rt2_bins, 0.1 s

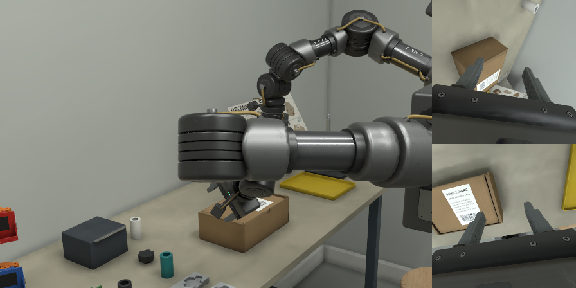R 593 -98 182, 7 -1 -100, -2 -100 0, 70. L 540 220 156, 74 -37 -57, 61 -2 79, 70. Base. Camera -123 1111 607, 58 -77 -27, -80 -60 -3

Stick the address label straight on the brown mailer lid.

1 128 128 128 128 128 128 93 128 128 128 128 128 128 92 128 128 128
